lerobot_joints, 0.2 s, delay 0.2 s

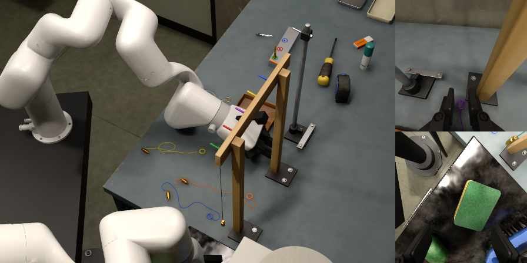R joints 31 -15 -22 132 -4 60 -83, 461 -267 970, 4 5 -100, 100 9 4, 89. L joints 16 39 -3 119 -16 -40 9, 696 112 860, 79 -37 -48, -42 -91 0, 23. Camera 535 -699 2092, -2 58 -81, 100 -6 -6
{"right_j1.pos": 31.0, "right_j2.pos": -15.3, "right_j3.pos": -21.7, "right_j4.pos": 131.9, "right_j5.pos": -3.8, "right_j6.pos": 59.7, "right_j7.pos": -83.3, "right_grip.pos": 100, "left_j1.pos": 16.2, "left_j2.pos": 38.8, "left_j3.pos": -2.6, "left_j4.pos": 119.3, "left_j5.pos": -15.9, "left_j6.pos": -40.0, "left_j7.pos": 8.7, "left_grip.pos": 26}

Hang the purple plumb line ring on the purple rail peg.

{"right_j1.pos": 31.0, "right_j2.pos": -15.3, "right_j3.pos": -21.7, "right_j4.pos": 131.9, "right_j5.pos": -3.8, "right_j6.pos": 59.7, "right_j7.pos": -83.3, "right_grip.pos": 100, "left_j1.pos": 16.4, "left_j2.pos": 41.2, "left_j3.pos": -2.7, "left_j4.pos": 118.4, "left_j5.pos": -15.3, "left_j6.pos": -41.5, "left_j7.pos": 8.2, "left_grip.pos": 20}
